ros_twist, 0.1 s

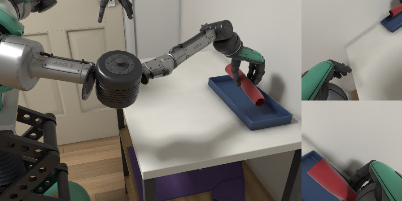R 768 -191 79, 14 0 -99, 99 3 14, 24, tips 16 20 125, 21 60 126, 4 57 126, -13 53 122, -28 52 109. L 451 211 218, 0 0 -100, -100 0 0, 96, tips 15 12 123, 21 -106 124, 4 -106 125, -12 -107 122, -28 -104 102. Base. Camera 229 -871 490, 27 82 -50, 94 -33 -3

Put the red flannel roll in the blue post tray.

right_twist: {linear: {x: 0.023, y: -0.013, z: -0.015}, angular: {x: -0.06, y: 0.00, z: 0.01}}
right_gripper: {position: 0.009}
right_thumb: {thumb_x: 0.000, thumb_y: 0.000, thumb_z: 0.000}
right_index: {index_x: 0.000, index_y: 0.000, index_z: 0.000}
right_middle: {middle_x: 0.000, middle_y: 0.000, middle_z: 0.000}
right_ring: {ring_x: 0.000, ring_y: 0.000, ring_z: 0.000}
right_little: {little_x: 0.000, little_y: 0.000, little_z: 0.000}
left_twist: {linear: {x: 0.000, y: 0.000, z: 0.000}, angular: {x: 0.00, y: 0.00, z: 0.00}}
left_gripper: {position: 0.096}
left_thumb: {thumb_x: 0.000, thumb_y: 0.000, thumb_z: 0.000}
left_index: {index_x: 0.000, index_y: 0.000, index_z: 0.000}
left_middle: {middle_x: 0.000, middle_y: 0.000, middle_z: 0.000}
left_ring: {ring_x: 0.000, ring_y: 0.000, ring_z: 0.000}
left_little: {little_x: 0.000, little_y: 0.000, little_z: 0.000}
cmd_vel: {linear: {x: 0.000, y: 0.000}, angular: {z: 0.00}}
